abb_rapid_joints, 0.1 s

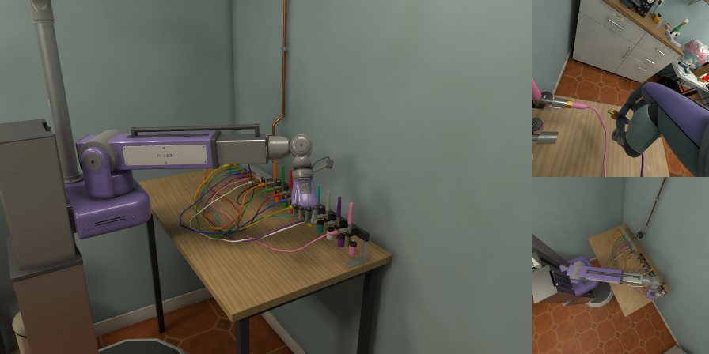R joints 36 93 128 -28 -87 83, 519 -443 151, 10 11 -99, -48 -87 -14, 0, tips 16 38 104, 19 56 103, 7 33 70, -8 29 65, -17 31 57. Torso joints 693. Base. Camera -190 -1332 742, 49 79 -36, 85 -53 0
MoveAbsJ [36.5,93.0,128.5,-28.2,-87.5,83.0], vmax, fine, tool0;
g_MoveTo 0.0;
Set_thumb [16.2,37.5,104.4];
Set_index [19.3,56.4,102.6];
Set_middle [7.0,32.6,70.2];
Set_ring [-8.1,29.0,64.6];
Set_little [-17.1,30.8,57.0];
Set_torso [693.5];
Set_base [0.0,0.0,0.0];

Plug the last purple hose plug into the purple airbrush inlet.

MoveAbsJ [34.6,91.5,117.3,-27.5,-81.2,74.8], vmax, fine, tool0;
Set_thumb [22.0,63.6,83.2];
Set_index [25.3,34.5,83.5];
Set_middle [6.9,32.7,70.2];
Set_ring [-8.6,29.3,63.2];
Set_little [-15.6,30.0,58.7];
Set_base [0.2,0.0,0.0];
